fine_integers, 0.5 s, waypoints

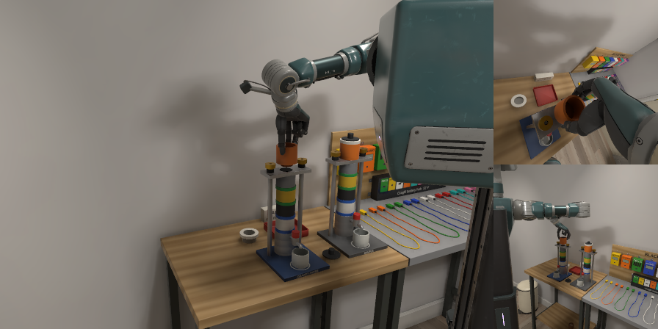R 296 -440 338, 0 0 -100, -21 -98 0, 52, tips 15 12 125, 24 79 126, 6 79 125, -10 42 56, -22 42 51. Base. Camera 169 578 595, 22 -93 -29, -97 -23 -1
29588,-43999,33793,-31211,3383,1,5165,1538,1244,12456,2416,7904,12556,631,7915,12537,-970,4248,5606,-2197,4205,5108,0,0,0

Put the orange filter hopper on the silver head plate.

29664,-43822,32831,-31137,3569,9,3760,1776,3950,11952,2284,6446,12337,595,6568,12230,-1063,4227,5578,-2148,4161,5139,-7,-10,-8
